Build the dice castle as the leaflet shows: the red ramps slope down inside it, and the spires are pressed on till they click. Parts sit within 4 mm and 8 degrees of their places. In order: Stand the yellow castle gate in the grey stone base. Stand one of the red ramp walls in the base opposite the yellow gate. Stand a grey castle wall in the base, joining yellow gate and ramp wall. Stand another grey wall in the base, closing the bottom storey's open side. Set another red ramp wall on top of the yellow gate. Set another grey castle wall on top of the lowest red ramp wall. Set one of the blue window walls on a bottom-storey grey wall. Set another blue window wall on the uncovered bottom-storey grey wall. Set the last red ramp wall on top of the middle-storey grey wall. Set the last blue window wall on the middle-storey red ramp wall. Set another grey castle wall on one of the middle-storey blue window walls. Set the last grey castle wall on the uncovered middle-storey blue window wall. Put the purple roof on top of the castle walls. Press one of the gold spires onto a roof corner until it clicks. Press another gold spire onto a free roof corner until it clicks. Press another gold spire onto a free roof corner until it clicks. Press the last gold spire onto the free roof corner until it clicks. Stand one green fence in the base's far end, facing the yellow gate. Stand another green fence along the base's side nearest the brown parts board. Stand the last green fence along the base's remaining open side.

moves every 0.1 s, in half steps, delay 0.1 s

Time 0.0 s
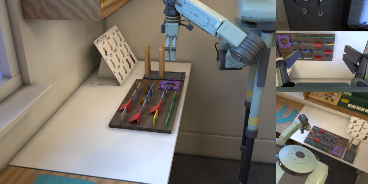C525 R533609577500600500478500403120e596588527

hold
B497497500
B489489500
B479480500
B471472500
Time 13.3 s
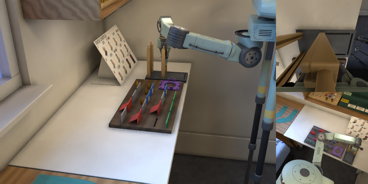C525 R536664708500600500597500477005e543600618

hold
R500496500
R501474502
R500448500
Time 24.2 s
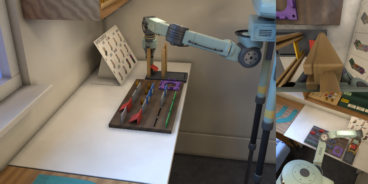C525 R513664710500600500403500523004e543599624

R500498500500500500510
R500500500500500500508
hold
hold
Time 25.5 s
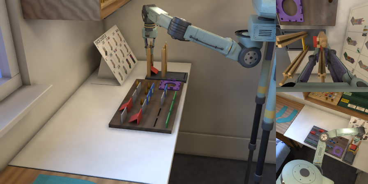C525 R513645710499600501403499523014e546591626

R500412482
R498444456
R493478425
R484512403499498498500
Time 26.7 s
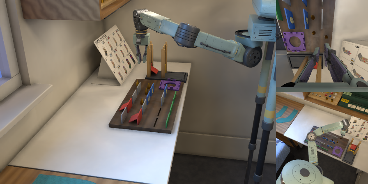C525 R500648669500600501403500523014e551593594

R483570414500502500500e515538441
R481564424e511540452
R484552438
R491532464498502501500
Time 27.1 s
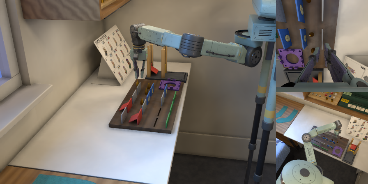C525 R496663651500600501403500523014e554601581

R496514484
hold
hold
hold
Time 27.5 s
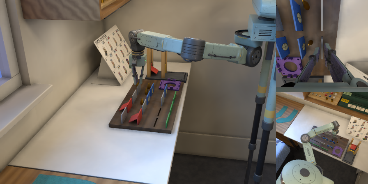C525 R495667646500600500403500524014e555603578

R500508500
R500518500
R500524500
R500522500
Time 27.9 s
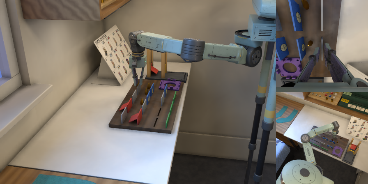C525 R495670646500600500403500524014e555604578

R500514500
hold
hold
R500500500500500500486
hold
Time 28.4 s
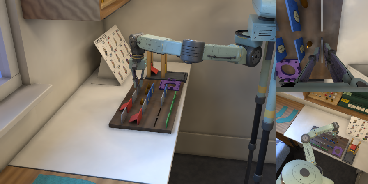C525 R495672646500600500403500524014e554605578

hold
hold
hold
hold
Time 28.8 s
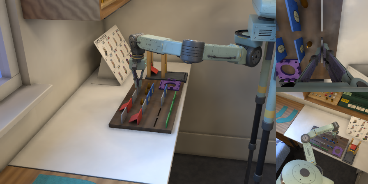C525 R495672646500600500403500524005e554605578

hold
hold
R500496500
R499476498
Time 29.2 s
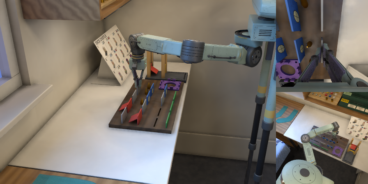C525 R495672646500600500403500524004e554605578

R500450500
R503420505500504500500
R506408512497512499500
R513416525497524499500
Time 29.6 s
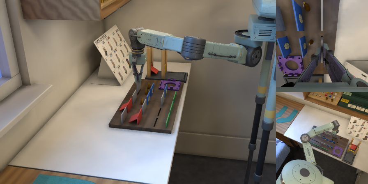C525 R495662646500600500403500525004e556600578

R518434536498532501500
R521452541498536501500
R521458541498538501500
R521458541498538501500
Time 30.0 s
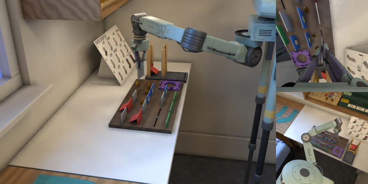C525 R499647653499600499411500545004e556593583

R521456541500538500500
R519456542500538500500
R519454542498538501500
R521452541498538501500
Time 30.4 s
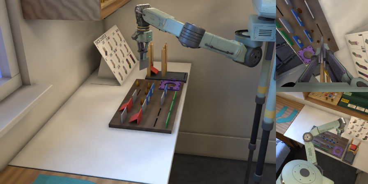C525 R503638661498600498427500569004e554590588

R521452541500538500500
R520452539500536500500
R520452539498536501500
R520454539499538503500
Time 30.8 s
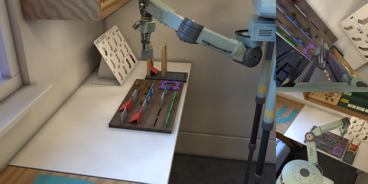C525 R508628670497600498449500586004e554586595

R519456542499538503500
R519464542500536500500
R521470545500538500500e491500534
R522478547501538502500
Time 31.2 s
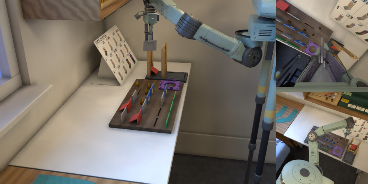C525 R512618679495600499475500597004e553583602

R524486551499538503500
R523494553499538503500
R523502553501536502500
R521510550503532501500
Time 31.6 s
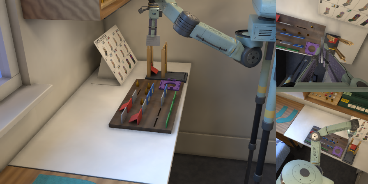C525 R517615689493600500503500600004e551583610

R520512544501528502500
R511508526500516500500
R503502510500506500500
hold
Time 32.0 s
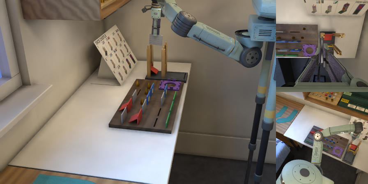C525 R521617698493600501523500597004e550585615

hold
hold
hold
R502520499
R503538501
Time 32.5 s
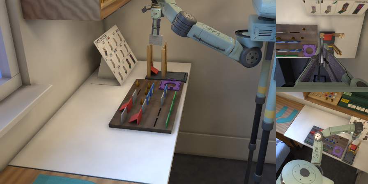C525 R521617698493600502523500597004e549585615

R504538500
R504526500501500497500
R500518500498500492500
R494512501497500486500
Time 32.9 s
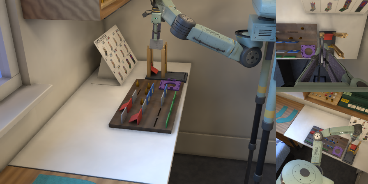C525 R522624698493600502523500597004e548588613

R495508503
hold
R500498500500500500500
hold
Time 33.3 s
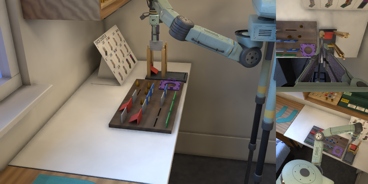C525 R521626699500600500523500597004e547590616

R500504500
R500520500
R500540500
R500564500
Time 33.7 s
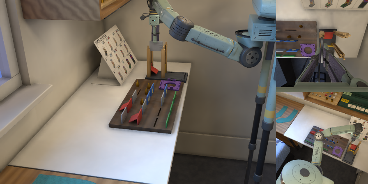C525 R521627699500600500523500597004e547590615

R500582500
R500588500
R500590500
R500588500
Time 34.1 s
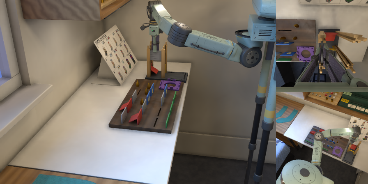C525 R521643699500600500523500597004e544597613

R500584500e489544492
R500570500e491538496
R500552500e494528496
R500528500
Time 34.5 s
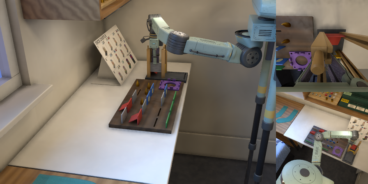C525 R521661699500600500523500597004e542606611

hold
hold
hold
R500498500500500500510
R500500500500500500508
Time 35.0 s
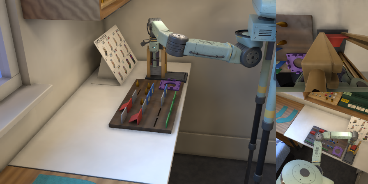C525 R521664699500600500523500597004e542608611

R500500500
hold
R500486500
R500462500
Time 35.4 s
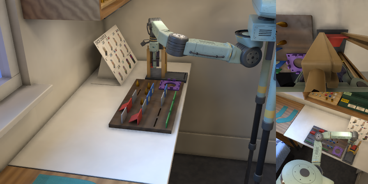C525 R521664699500600500523500597014e542608611

R500432500
R500408500
R500394500
R500390500
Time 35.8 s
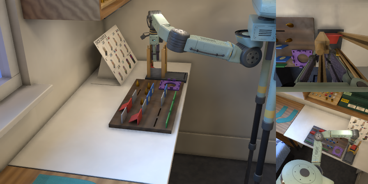C525 R521651699500600501523499597014e543602611

R498398496500498500500
R496418488500494500500
R491454473497484499500
R481490454497472499500
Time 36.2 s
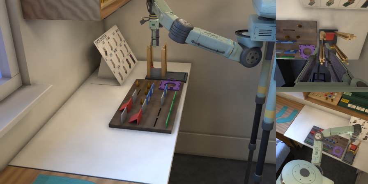C525 R520630698500600501521499598014e547591613

R472516438500464500500
R472530433500462500500
R474536432500462500500e506518443
R472536433500462500500
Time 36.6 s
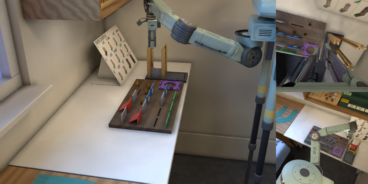C525 R515631686500600500497500600014e548591604

R473534435500462500500
R475532434500462500500
R475532434500462500500
R472532433500462500500
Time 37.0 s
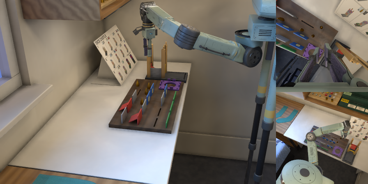C525 R510639672500600501469499595014e551594593

R473532435500462500500
R474532432499462498500
R473532435500464500500
R473534435498462501500
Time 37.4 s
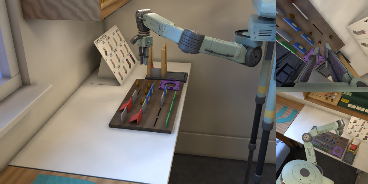C525 R504646657500600500444500583014e554596583

R475536434498462501500
R473538435500462500500
R473538435500462500500
R472540433500462500500e514522470
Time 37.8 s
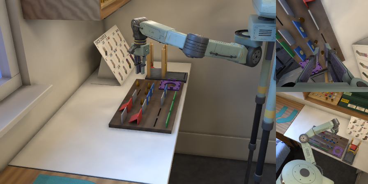C525 R498653644500600500423500564014e558599576

R474540432500462500500e514524470
R475540434500462500500
R475538439498464501500
R480536447498470501500
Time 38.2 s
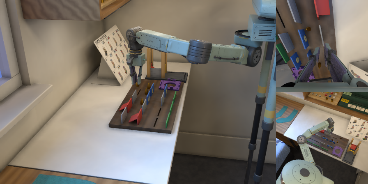C525 R492662629500600500408500539014e560604570

R486524464500480500500
R494510483500490500500
hold
hold
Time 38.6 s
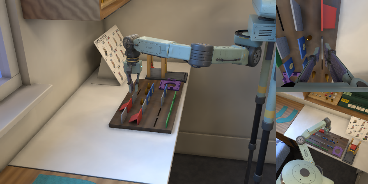C525 R489667621500600500403500524014e562606567

hold
R500510500
R500520500
R500524500
